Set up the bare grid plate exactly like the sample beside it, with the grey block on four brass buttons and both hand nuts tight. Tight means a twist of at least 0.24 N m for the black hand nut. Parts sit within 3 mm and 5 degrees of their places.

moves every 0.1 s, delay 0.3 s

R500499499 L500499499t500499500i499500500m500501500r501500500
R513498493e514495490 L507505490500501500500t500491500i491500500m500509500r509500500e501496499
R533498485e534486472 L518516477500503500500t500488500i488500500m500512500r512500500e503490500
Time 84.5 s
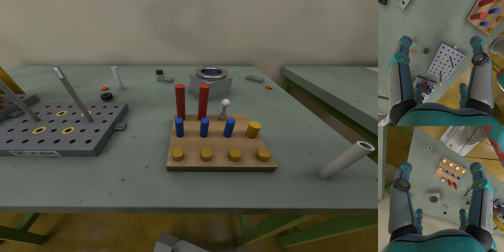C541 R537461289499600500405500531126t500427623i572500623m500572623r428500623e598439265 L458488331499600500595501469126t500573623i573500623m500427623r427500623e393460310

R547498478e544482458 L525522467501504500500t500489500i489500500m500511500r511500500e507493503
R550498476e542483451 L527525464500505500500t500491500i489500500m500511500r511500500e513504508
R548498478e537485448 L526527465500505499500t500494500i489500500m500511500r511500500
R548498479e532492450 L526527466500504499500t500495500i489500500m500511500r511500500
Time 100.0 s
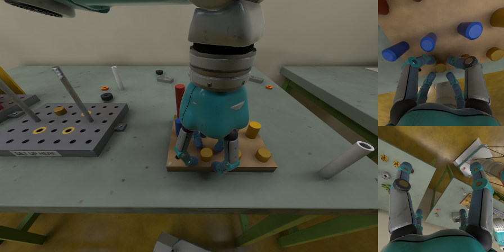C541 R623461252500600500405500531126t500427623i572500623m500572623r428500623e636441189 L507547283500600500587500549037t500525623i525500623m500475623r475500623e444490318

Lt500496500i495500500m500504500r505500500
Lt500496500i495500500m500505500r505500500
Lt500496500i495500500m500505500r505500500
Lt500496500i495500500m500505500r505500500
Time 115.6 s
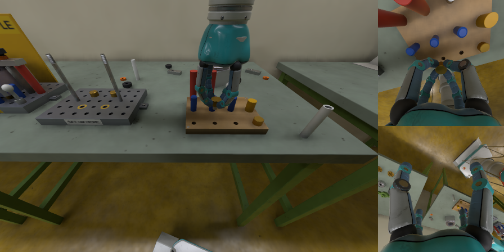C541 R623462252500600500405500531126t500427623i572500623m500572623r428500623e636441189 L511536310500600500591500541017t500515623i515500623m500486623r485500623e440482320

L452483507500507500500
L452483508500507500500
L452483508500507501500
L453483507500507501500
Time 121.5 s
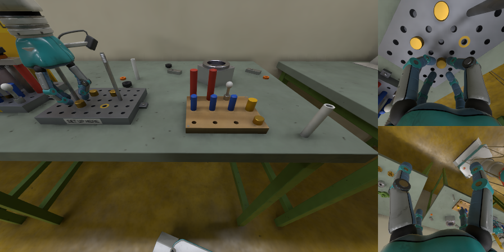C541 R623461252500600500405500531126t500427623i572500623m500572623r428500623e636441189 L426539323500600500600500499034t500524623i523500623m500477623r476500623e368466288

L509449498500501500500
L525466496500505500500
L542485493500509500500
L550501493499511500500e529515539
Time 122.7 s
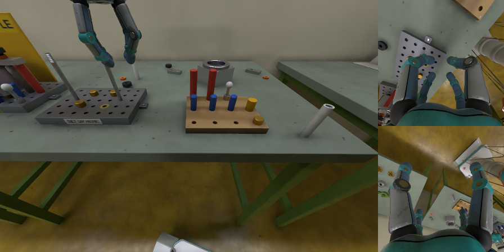C541 R623461252500600500405500531126t500427623i572500623m500572623r428500623e636441189 L465518318500600500596500472036t500525623i525500623m500475623r475500623e394468311

L550514492500510499500
L550513491501510499500
L550513491501510500500
L550513492500510500500
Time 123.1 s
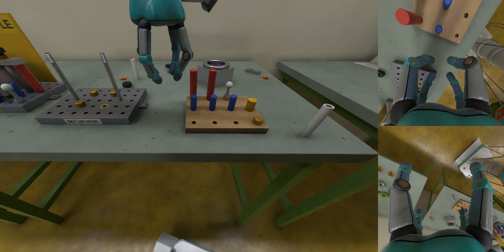C541 R623461252500600500405500531126t500427623i572500623m500572623r428500623e636441189 L491526314500600499590500455036t500525623i525500623m500475623r475500623e416475319

L551513492500510499500
L550513491500510499500
L549513491500510499500
L549514492501510499500
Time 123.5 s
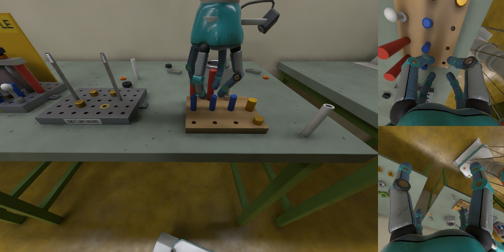C541 R623461252500600500405500531126t500427623i572500623m500572623r428500623e636441189 L513532311499600500582500442036t500525623i525500623m500475623r475500623e439480320

L544516492501510500500
L527520495
L510522498
L501515499500500499500
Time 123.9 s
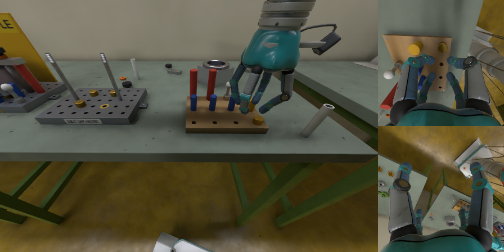C541 R623461252500600500405500531126t500427623i572500623m500572623r428500623e636441189 L535539308500600500572500430036t500525623i525500623m500475623r475500623e461482315

L499505499
hold
L499499500
hold
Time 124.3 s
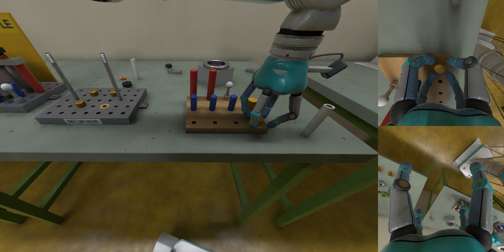C541 R623461252500600500405500531126t500427623i572500623m500572623r428500623e637441189 L540547307500600500569500428036t500525623i525500623m500475623r475500623e469486310

hold
hold
L501498500t500496500i495500500m500505500r505500500
L502498501
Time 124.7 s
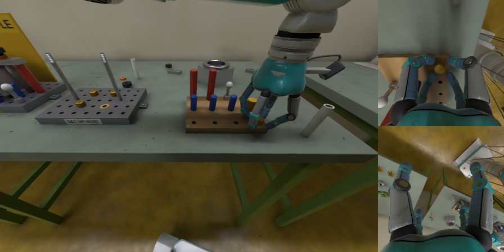C541 R623461252500600500405500531126t500427623i572500623m500572623r428500623e636441189 L540548307500600500569500428036t500525623i525500623m500475623r475500623e468487310

L502498501t500496500m500505500r505500500
Lt500496500i495500500m500505500r505500500
Lt500496500i495500500m500505500r505500500
Lt500496500i495500500m500505500r505500500
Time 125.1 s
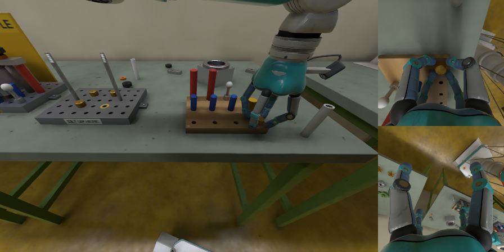C541 R623461252500600500405500531126t500427623i572500623m500572623r428500623e636441189 L540548308500600500570500428030t500521623i522500623m500479623r478500623e469487310

Lt500496500i495500500m500505500r505500500
L500497499t500496501i495500500m500501500r501500500
L500491499t500498500i497500500
L498483500500501500500t500497498i494500497m500508496r508500496
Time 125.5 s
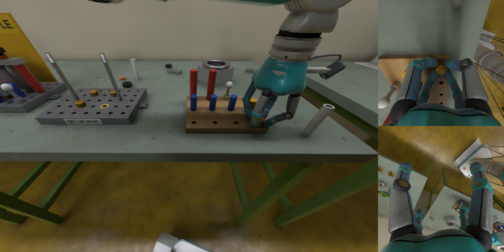C541 R623461252500600500405500531126t500427623i572500623m500572623r428500623e636441189 L541548308500600500569500428021t500517623i517500623m500483624r482500624e469486310

L488473502500503500500t500493495i488500493m500515492r515500492
L476466503500505500500m500514493r515500493
L463471506500508500500r513500494
L454480507500511500500r514500494
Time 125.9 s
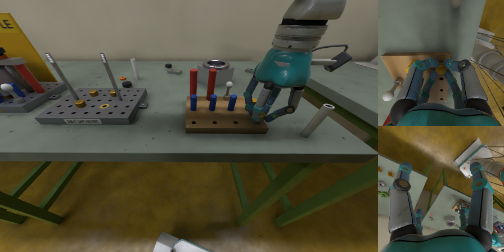C541 R623461252500600500405500531126t500427623i572500623m500572623r428500623e636441189 L540543308500600500569500427019t500516623i515500624m500484623r483500623e468485311

L450485508500511500500t500492496i487500493m500514493r515500492
L449485508500511500500t500491496i486500493m500516492r517500492
L449484508500512500500t500491495i485500492m500517491r518500491
L449485508500512501500
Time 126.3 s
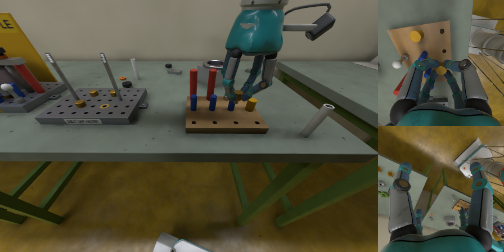C541 R623461252500600500405500531126t500427623i572500623m500572623r428500623e636441189 L522532311501600500558500419018t500515622i514500623m500484623r484500623e453479318

L449485508500511501500
L450484508500511500500r517500491
L449485507500512500500
L449485508500512501500t500493496i487500493m499514493r515500492
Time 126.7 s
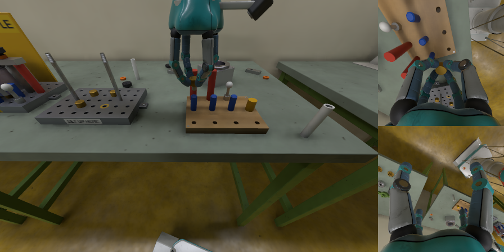C541 R623461252500600500405500531126t500427623i572500623m500572623r428500623e636441189 L500526314500600500543500410017t500515622i514500623m500485623r484500623e431475321

L449485508500511501500t500494498i490500495m499512495r512500494
L449484508500511500500m499512495
L449484508500512500500m499512495
L449486508500512501500t500494497m499512494
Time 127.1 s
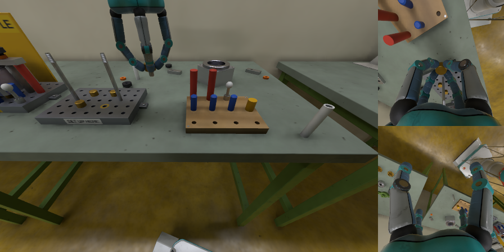C541 R623461252500600500405500531126t500427623i572500623m500572623r428500623e636441189 L477520318500600500526500403017t500515622i514500623m500485623r484500623e408470317

L450493508500512501500
L453503507500512501500
L467522505500508501500
L483540503
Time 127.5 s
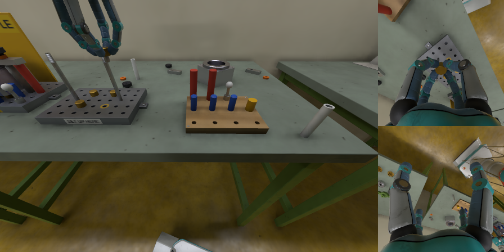C541 R623461252500600500405500531126t500427623i572500623m500572623r428500623e637441189 L458515321501600500511500401018t500515623i514500623m500484623r484500623e387464307

L494550501
L499549500t500493496i488500494m499514493r514500493
L500533499t500492496i486499493m499515492r516499492
L500515499t500491495i485499492m499517491r517499491
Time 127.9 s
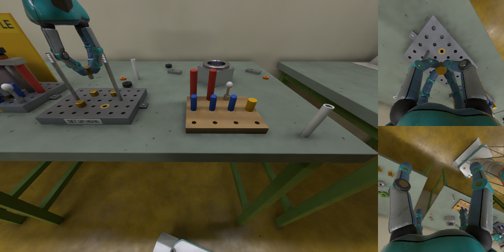C541 R623461252500600500405500531126t500427623i572500623m500572623r428500623e636441189 L443528323500600500499500400018t500515622i514500623m500484623r484500623e376465297

L500504499t500493497i487499494m499515493r515499493
L500500499t500494497i490499495m499512494r513499494
Li490499495m499512494r513499494
Li490499495m499512494r513499494
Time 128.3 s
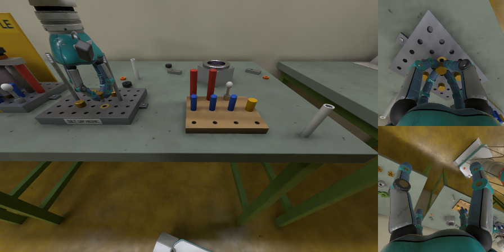C541 R623461252500600500405500531126t500427623i572500623m500572623r428500623e636441189 L443541323500600500499500400017t500515622i514500623m500485623r484500623e376473298

Li490499495m499512494r513499494
Li490499495m499512494r513499494
L500499500i490499495m499512494r513499494
L500502499i490499495m499512494r513499494
L499504498i490499495m499512494r513499494
L499503499i490499495m498512494r513499494
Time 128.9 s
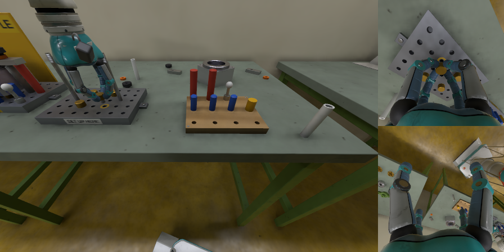C541 R623461252500600500405500531126t500427623i572500623m500572623r428500623e636441189 L443541323500600500499500400017t500515622i514500623m500484623r484500623e376473298

L500501499i490499495m498512494r513499494
L500501499i490499495m498512494r513499494
L499500500i490499495m498512494r513499494
L499500501i490499495m498512494r513499494
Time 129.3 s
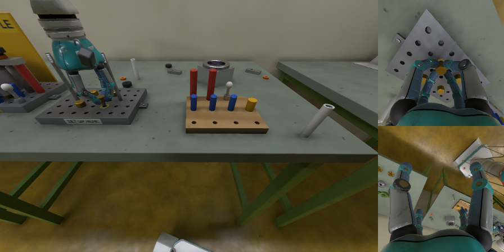C541 R623461252500600500405500531126t500427623i572500623m500572623r428500623e636441189 L442543323500600500499500400018t500515622i514500623m500484623r484500623e376474298

Li490499495m498512494r513499494
L500499499i490499495m498512494r513499494
L500500499i490499495m498512494r513499494
Li490499495m498512494r513499494
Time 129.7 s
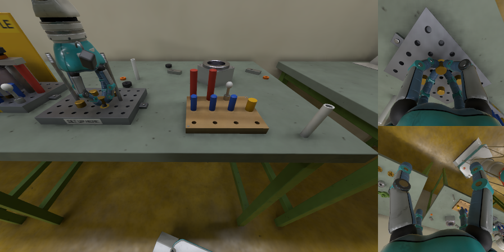C541 R623461252500600500405500531126t500427623i572500623m500572623r428500623e636441189 L442544323500600500499500400018t500515622i514500623m500484623r484500623e376474298

L500500499i490499495m498512494r513499494
Li490499495m498512494r513499494
Li490499495m498512494r513499494
Li490499495m498512494r513499494
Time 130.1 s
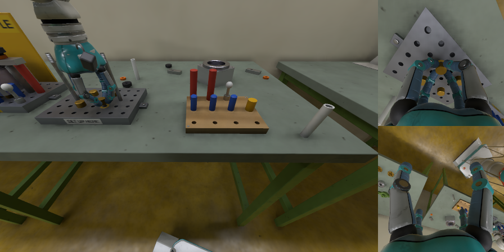C541 R623461252500600500405500531126t500427623i572500623m500572623r428500623e636441189 L442544323500600500499500400017t500515622i514500623m500484623r484500623e377475298

Li490499495m498512494r513499494
L500499500i490499495m498513494r513499494
L500503500i490499495m498513494r513499494
L500506499i490499495m498513494r513499494
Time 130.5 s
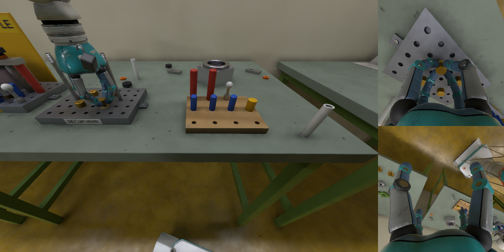C541 R623461252500600500405500531126t500427623i572500623m500572623r428500623e636441189 L442545323500600500499500400018t500515622i514500623m500484623r484500623e377475298

L500504499i490499495m498513494r513499494
Li490499495m498513494r513499494
Li489499494m498513493r514499493
Lt500493496i487499493m498515492r515499492
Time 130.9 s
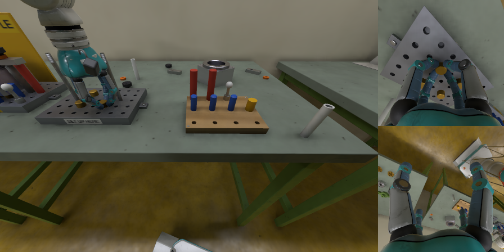C541 R623461252500600500405500531126t500427623i572500623m500572623r428500623e636441189 L442546323500600500499500400017t500515622i514500623m500484623r484500623e377476298

Lt500494497i490499495m498512494r512499494
Lt500498499i496500498m499504498r504500498
L500498500t500501500i501500500m500499500r499500500
Lt500502500i502500500m500498500r498500500
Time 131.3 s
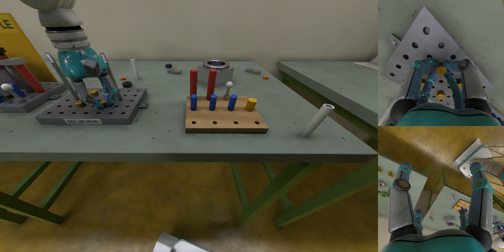C541 R623461252500600500405500531126t500427623i572500623m500572623r428500623e636441189 L442547323500600500499500400017t500515622i514500622m500485623r484500623e377476299

L499497500t500503500i503500500m500497500r497500500
L499496499t500504500i504500500m500496500r496500500
L500491499t500506500i507500500m500494500r494500500
L500476500t500505501
L500461500r497500500e497478498
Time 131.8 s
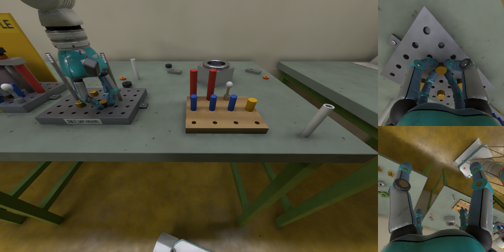C541 R623461252500600500405500531126t500427623i572500623m500572623r428500623e636441189 L442546323500600500499500400022t500517622i516500623m500482623r482500623e377476298

Re500500500 L500452499e497474497
L501449499e498477497
L505449500e501481500
L512453500500499499500e507484505
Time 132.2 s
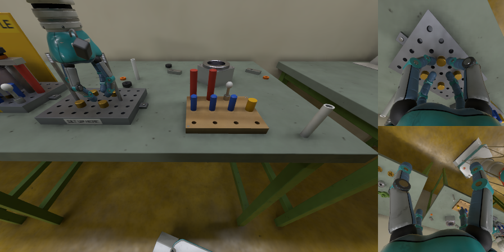C541 R623461252500600500405500531126t500427623i572500623m500572623r428500623e636441189 L442537323500600500499500400033t500523623i523500623m500477623r476500623e376471298

L526471499501494498500e517495515
L540490498503489497500e527505524
L547504498504487497500
L548511498504488497500
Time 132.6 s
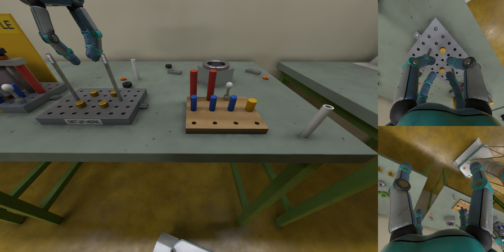C541 R623461252500600500405500531126t500427623i572500623m500572623r428500623e637441189 L445516323501600500500500400034t500523623i523500623m500476623r476500623e377462298

L548513497504488497500
L548514497504488497500
L549514497504488497500
L549514497505488497500
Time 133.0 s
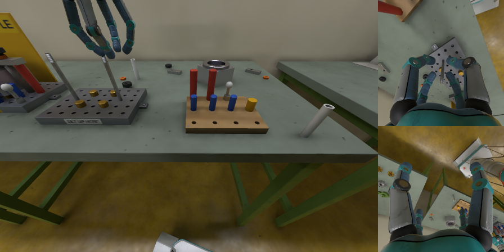C541 R623461252500600500405500531126t500427623i572500623m500572623r428500623e636441189 L462516323504600505515505401034t500523623i523500623m500476623r476500623e391466309

L548514497505488498500
L546515497504489498500
L536523498504491498500
L524531498503494498500
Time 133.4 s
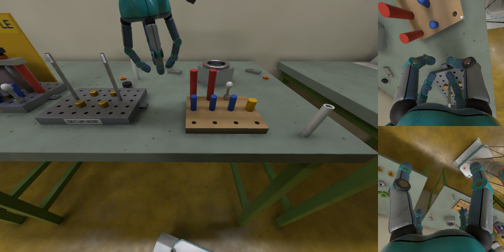C541 R623461252500600500405500531126t500427623i572500623m500572623r428500623e636441189 L486523322506599513535510407034t500523623i523500623m500476623r476500623e411473318

L511531499
L503525499
L500514499
L500505499
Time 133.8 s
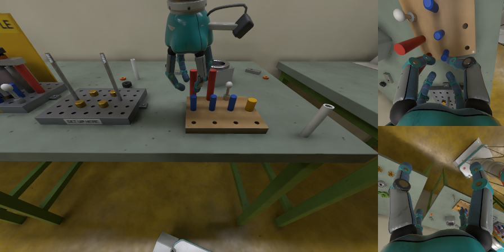C541 R623461252500600500405500531126t500427623i572500623m500572623r428500623e636441189 L502534322506598519548514414034t500523623i523500623m500476623r476500623e427481320

hold
L499499500
hold
hold
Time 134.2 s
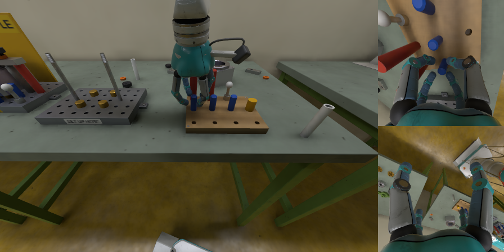C541 R623461252500600500405500531126t500427623i572500623m500572623r428500623e636441189 L503542322506598520548514414034t500523623i523500623m500476623r476500623e428485320

L500498499
hold
Lt500496500i497500500m500504500r504500500
L500498498500499500500t500495500i496500500m500505500r505500500
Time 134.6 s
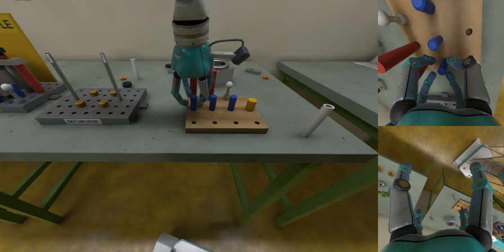C541 R623461252500600500405500531126t500427623i572500623m500572623r428500623e636441189 L503542322506598520548514414034t500523623i523500623m500476623r476500623e428485320

L499498496t500495500m500505500r505500500
Lt500495500i496500500m500505500r505500500
Lt500495500i496500500m500505500r505500500
Lt500495500i496500500m500505500r505500500
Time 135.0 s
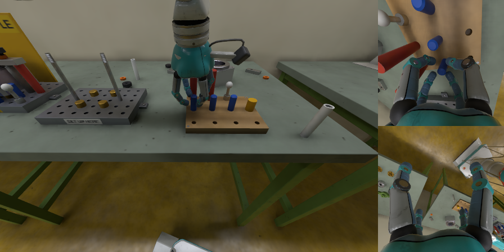C541 R623461252500600500405500531126t500427623i572500623m500572623r428500623e636441189 L503542321506598520549514414029t500521623i522500623m500478623r478500623e428485320

Lt500495500i496500500m500506500r505500500
Lt500495500i496500500m500506500r506500500
L500497499t500498500i495500500m500504500r506500500
L500491499t500500499i495500500m500501499r501500499
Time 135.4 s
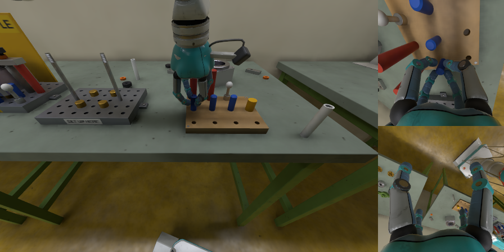C541 R623461252500600500405500531126t500427623i572500623m500572623r428500623e636441189 L503542321506598520549514414018t500515623i518500623m500484623r484500623e428485320

L498484500t500498499i499500500m500503499r503500499
L487475500500499500500t500493497i494500497m500510495r509500495
L473470500500496500500t500489495i489500493m500516492r516500492
L462471501500494500500
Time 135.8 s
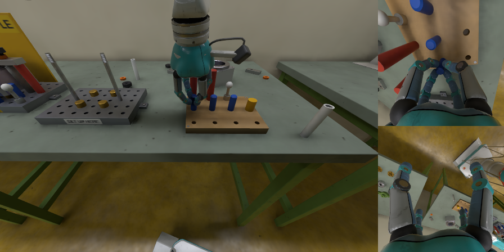C541 R623461252500600500405500531126t500427623i572500623m500572623r428500623e636441189 L503541321506598520549514414015t500513624i514500624m500486625r486500625e428485320

L456474501500494500500r514500493
L454475501500493501500t500490495i489500494
L454475501500493501500t500489494i488500493m500517491r516500491
L455475501500493500500t500490495i489500494m500515492r514500492
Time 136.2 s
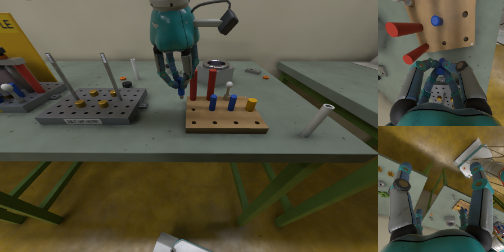C541 R623461252500600500405500531126t500427623i572500623m500572623r428500623e636441189 L492530321505598520553514417012t500512623i513500622m500487624r488500624e418478320

L454476501500493500500t500491495i490500495m500514493r513500493
L453478501500493500500t500490495m500515493r514500493
L455485501500493501500t500491495m500514493r513500493
L464507501500495501500
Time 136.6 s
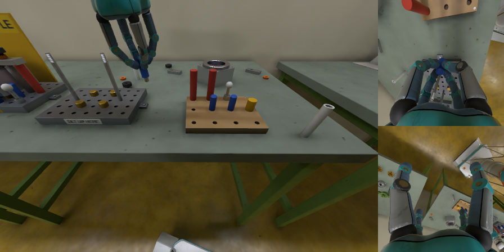C541 R623461252500600500405500531126t500427623i572500623m500572623r428500623e636441189 L472520322503598521562515423012t500512623i513500622m500487624r488500624e398470314

L476530501500497500500
L488544501e491516494
L496545500e500519500
L500532499t500490495m500515492r514500492
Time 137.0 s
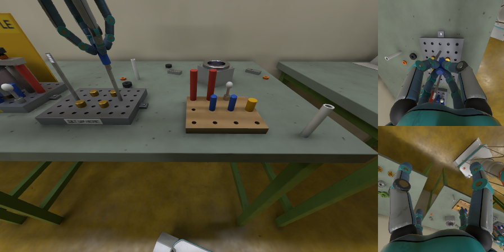C541 R623461252500600500405500531126t500427623i572500623m500572623r428500623e637441189 L453516322501598521569515429012t500512623i513500622m500487624r488500624e381464303

L501515499t500489495i488500494m500517491r516500492
L500504499t500490495i489500495m500515492r514500493
L500501500t500491495i490500495r513500493
hold
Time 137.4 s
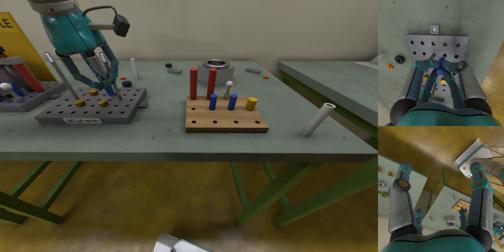C541 R623461252500600500405500531126t500427623i572500623m500572623r428500623e636441189 L450533322501598521570514430012t500512623i513500622m500487624r488500624e379471301

Lm499514493
hold
hold
L499500498498500500500
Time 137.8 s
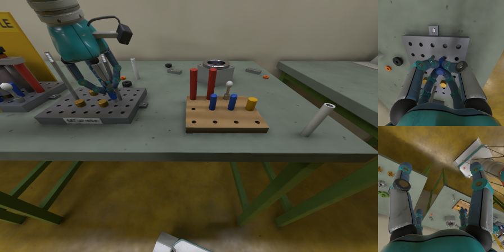C541 R623461252500600500405500531126t500427623i572500623m500572623r428500623e636441189 L450535323501598521570515430012t500512623i513500622m500487624r488500624e379472301

L498503498496500500500
L499503499
L499502499499500500500
L499501499
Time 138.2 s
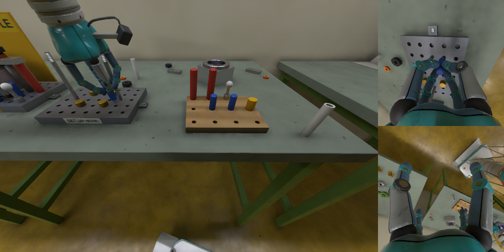C541 R623461252500600500405500531126t500427623i572500623m500572623r428500623e636441189 L450536322501598519570513430012t500512623i513500622m500487624r488500624e379472301

hold
L499499500
L499500500
L500500500
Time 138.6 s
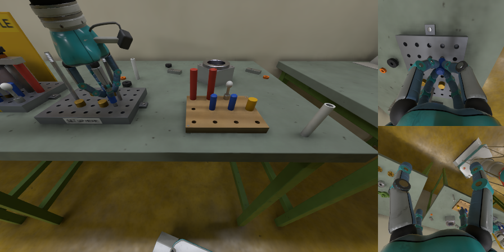C541 R623461252500600500405500531126t500427623i572500623m500572623r428500623e636441189 L450538322501599517570512429012t500512623i513500622m500487624r488500624e379472301

hold
L500500499
L500500499
hold
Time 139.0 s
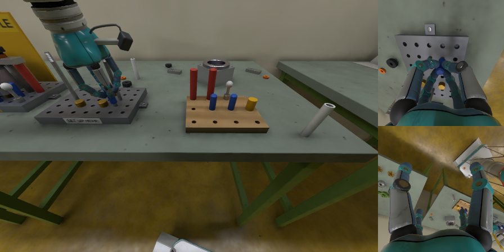C541 R623461252500600500405500531126t500427623i572500623m500572623r428500623e637441189 L450538322501599517570512429012t500512623i513500622m500487624r488500624e379473301

hold
L500503499
L500507499
hold
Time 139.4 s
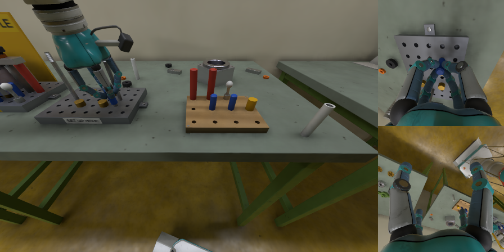C541 R623461252500600500405500531126t500427623i572500623m500572623r428500623e636441189 L450539322501599517570512429012t500512623i513500622m500487624r488500624e379473301

hold
Lt500490495i488500494m499516491r515500492
Lt500491496i490500495m499515493r513500493
Lt500493497i492500496m500512494r511500495
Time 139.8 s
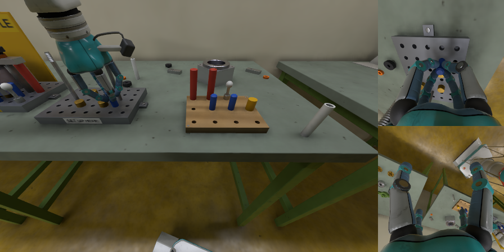C541 R623461252500600500405500531126t500427623i572500623m500572623r428500623e636441189 L450541322501598517570512429012t500511623i513500622m500487624r488500623e380474301

Lt500498499i497500499m500504499r504500499
Lt500501500i501500500m500499500r499500500
L500498500t500502500i502500500m500498500r498500500
Lt500503499i503500499m500497499r497500499
L500496500t500504499i504500499m500496499r496500499
L499492499t500510499i510500500m500490499r490500499
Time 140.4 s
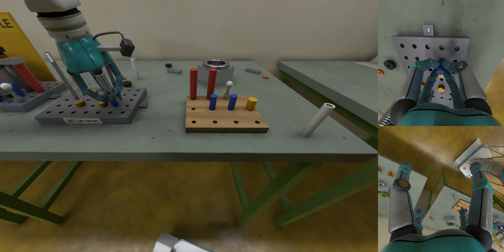C541 R623461252500600500405500531126t500427623i572500623m500572623r428500623e636441189 L450541322501598517570512429013t500512624i514500623m500486624r487500624e379474301

L499477499t500509500i508500501m500492500r491500500
L500461500i505500501m500494500
L501452500i502500501
L503450499
